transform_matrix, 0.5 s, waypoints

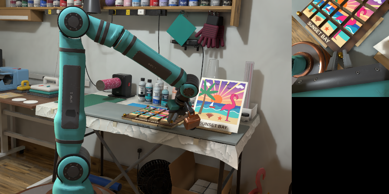R 525 -92 62, 10 55 -83, 98 -17 0, 17. Camera -438 -1140 440, 60 78 -19, 80 -60 5
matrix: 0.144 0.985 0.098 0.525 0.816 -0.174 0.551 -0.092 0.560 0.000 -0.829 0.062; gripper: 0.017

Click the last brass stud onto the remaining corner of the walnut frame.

matrix: 0.144 0.985 0.099 0.526 0.816 -0.175 0.552 -0.087 0.560 0.002 -0.828 0.051; gripper: 0.032
